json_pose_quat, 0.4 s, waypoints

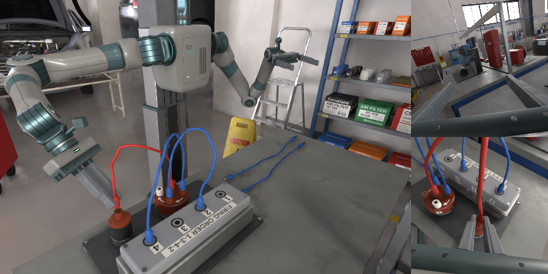R 424 -692 153, 59 24 -77, 38 -93 0, 16. L 552 269 380, 85 -52 -7, -52 -85 -10, 128. Base. Camera 913 -937 573, -55 71 -44, 79 62 1
{"right": {"position": [0.424, -0.692, 0.153], "rotation": [0.063, -0.924, -0.182, -0.331], "gripper": 0.016}, "left": {"position": [0.552, 0.269, 0.380], "rotation": [0.149, 0.694, -0.233, 0.665], "gripper": 0.128}, "base": [0.000, 0.000, 0.000]}

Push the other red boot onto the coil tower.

{"right": {"position": [0.425, -0.692, 0.138], "rotation": [0.063, -0.924, -0.182, -0.329], "gripper": 0.000}, "left": {"position": [0.553, 0.269, 0.379]}}
